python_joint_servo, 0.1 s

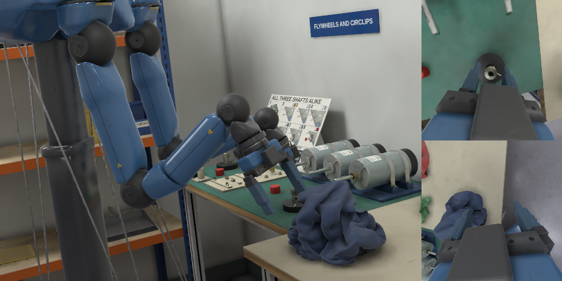R joints 12 6 125 0 -105 33, 506 -306 189, 43 -9 -90, -65 -72 -24, 94. L joints -4 2 110 -5 -92 14, 513 201 79, 34 6 -94, 18 -98 0, 50. Torso joints 683. Camera 595 -1547 562, -19 97 -18, 98 17 -11
right.servo_j([0.209, 0.100, 2.185, -0.001, -1.830, 0.573])
right.gripper.move(0.094)
left.servo_j([-0.077, 0.036, 1.912, -0.086, -1.608, 0.236])
left.gripper.move(0.050)
torso.move(0.683)

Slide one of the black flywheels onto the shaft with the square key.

left.servo_j([-0.079, 0.022, 1.856, -0.090, -1.539, 0.245])
